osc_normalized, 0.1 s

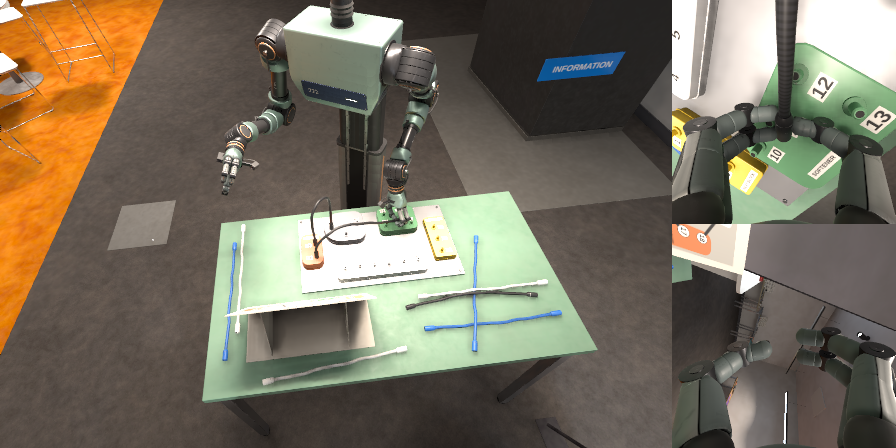R 532 -162 421, 90 44 -1, -17 36 92, 23, tips 0 -20 129, 12 19 131, -12 20 131. L 159 273 51, 20 20 -96, -53 -80 -27, 10, tips 0 15 128, 12 -13 131, -12 -13 130. Base. Camera 1054 489 1188, -54 -30 -78, -44 90 -4

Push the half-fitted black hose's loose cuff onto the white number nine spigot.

[0.000, 0.000, 0.000, 0.000, 0.000, 0.000, 0.64, 0.000, 0.000, 0.000, 0.000, 0.000, 0.000, 0.000, 0.000, 0.000, -0.001, -0.001, 0.018, 0.000, 0.000, 0.000, 1.00, 0.000, 0.000, 0.000, 0.000, 0.000, 0.000, 0.000, 0.000, 0.000, 0.000, 0.000, 0.000]
